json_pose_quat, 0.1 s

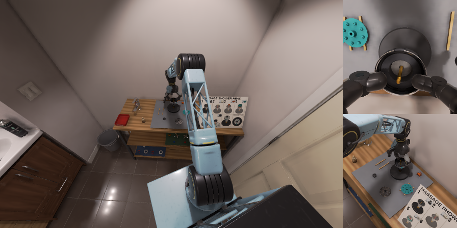R 848 -190 145, -6 -10 -99, 49 86 -11, 36, tips 0 -31 158, 30 95 176, 0 28 161, -30 95 176. Camera 14 173 908, 63 -25 -73, -37 -93 0
{"arm": {"position": [0.848, -0.190, 0.145], "rotation": [0.015, -0.257, -0.965, 0.053], "gripper": 0.036, "thumb": [0.000, -0.031, 0.158], "index": [0.030, 0.095, 0.176], "middle": [0.000, 0.028, 0.161], "ring": [-0.030, 0.095, 0.176]}}

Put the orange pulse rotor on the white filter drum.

{"arm": {"position": [0.848, -0.189, 0.145], "gripper": 0.041, "thumb": [0.000, -0.034, 0.158], "index": [0.030, 0.112, 0.167], "middle": [0.000, 0.031, 0.161], "ring": [-0.030, 0.112, 0.167]}}
